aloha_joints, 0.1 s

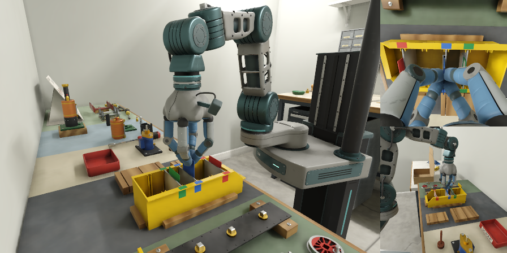R joints -9 -24 11 97 -1 73 63, 528 233 978, -1 0 -100, 88 -47 -1, 2, tips 0 -10 157, 12 0 157, 0 11 157, -11 0 157. Torso joints 531. Base. Camera 644 684 1188, -25 -93 -28, -97 26 -1
[-0.163, -0.424, 0.195, 1.685, -0.019, 1.270, 1.091, 0.01, 0.000, -0.010, 0.157, 0.012, 0.000, 0.157, 0.000, 0.011, 0.157, -0.011, 0.000, 0.157, 0.531, 0.000, 0.000, 0.000]

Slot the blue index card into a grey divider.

[-0.160, -0.426, 0.203, 1.703, -0.019, 1.242, 1.090, 0.00, 0.000, 0.000, 0.152, -0.001, -0.001, 0.150, -0.001, -0.001, 0.150, 0.004, -0.001, 0.149, 0.531, 0.000, 0.000, 0.000]
